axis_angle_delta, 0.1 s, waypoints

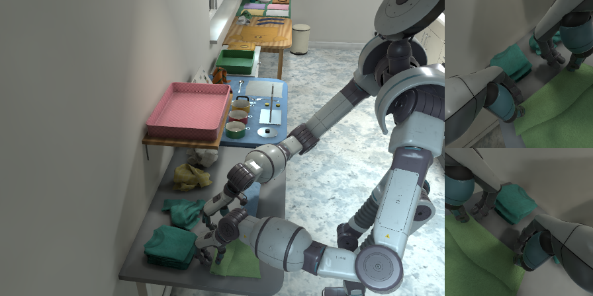R 648 210 778, -12 -1 -99, 98 18 -12, 13, tips 21 41 153, 30 74 154, 5 75 154. L 643 372 775, -12 0 -99, -98 16 12, 13, tips 22 -41 153, 30 -75 155, 6 -75 154. Base. Camera 456 1285 1892, 13 -82 -56, -99 -15 -1

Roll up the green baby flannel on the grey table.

right position: -0.1 0.0 0.1; gripper: 1.3; thumb: 0.0 0.0 0.0; index: 0.0 0.0 0.0; middle: 0.0 0.0 0.0
left position: 0.0 0.0 0.1; gripper: 1.3; thumb: 0.0 0.1 0.0; index: 0.0 0.0 0.0; middle: 0.0 0.0 0.0
base: 0.0 0.0 0.0
